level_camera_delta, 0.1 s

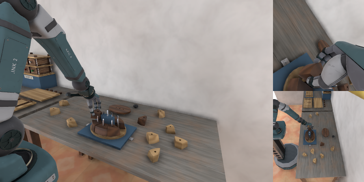R -229 399 744, 10 100 0, 15 -2 99, 39, tips 16 18 124, 24 71 125, 6 74 125. Base. Camera 514, 1 34 94, 100 -3 0

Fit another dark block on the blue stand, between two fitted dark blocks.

R499505500500500500485t501516497i499494499m500492498 B500500500
